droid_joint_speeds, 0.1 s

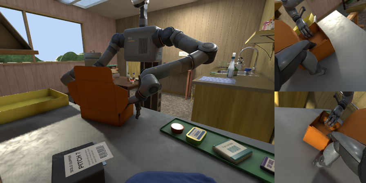R joints 24 28 -28 86 74 -81 -69, 512 -110 17, -5 5 -100, -13 99 6, 54, tips 17 9 123, 27 80 125, 6 79 124, -16 80 121. L joints 29 65 -57 111 92 -42 -46, 450 160 25, -4 -6 -100, -19 98 -5, 65, tips 17 -11 124, 28 -92 125, 6 -94 124, -17 -93 121. Torso joints 721. Base. Camera 967 521 339, -82 -51 -27, -53 85 1

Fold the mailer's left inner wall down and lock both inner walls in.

[0.00, 0.00, 0.00, 0.00, 0.00, 0.00, 0.00, 0.43, 0.000, 0.000, 0.000, 0.004, 0.010, 0.000, 0.000, 0.000, 0.000, 0.003, 0.016, 0.001, 0.04, -0.08, -0.02, -0.03, -0.03, -0.04, 0.02, 0.57, 0.010, -0.140, -0.025, -0.005, 0.078, -0.003, 0.000, 0.041, 0.000, 0.000, 0.021, 0.000, 0.001, 0.000, 0.000, 0.00]
